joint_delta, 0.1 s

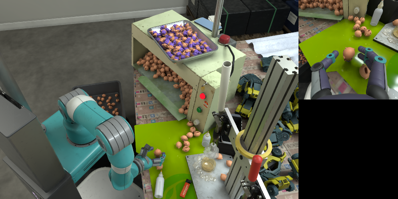R joints 104 63 129 -75 -74 98, 204 -258 801, 91 -3 -42, -3 -100 0, 44, tips 0 -30 122, 10 28 123, -10 28 123. Torso joints 540. Camera -274 -609 1710, 55 44 -71, 60 -80 -3

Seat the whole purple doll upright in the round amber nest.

R500500500500500500490t500505500i500495500m500495500
